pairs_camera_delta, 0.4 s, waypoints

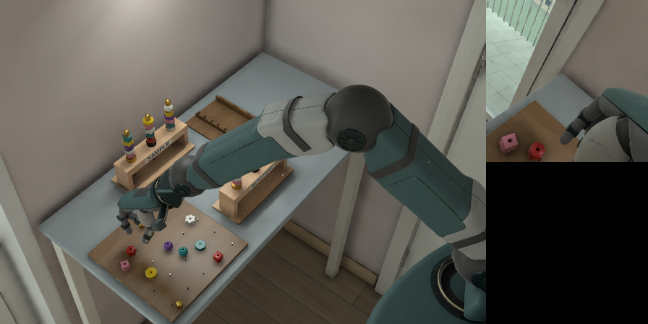R -221 149 1252, -9 77 63, -86 -38 34, 15, tips 15 26 125, 15 68 125, 6 44 74. Base. Camera 1090, 2 -67 -74

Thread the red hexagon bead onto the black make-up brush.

position x=-14 y=+13 z=+0 rotation rx=-1.0 ry=-0.4 rz=+1.0 thumb thumb_x=+0 thumb_y=+0 thumb_z=+0 index index_x=+0 index_y=+0 index_z=+0 middle middle_x=+0 middle_y=+0 middle_z=+0 | base forward=+0 left=+0 turn_left=+0.0
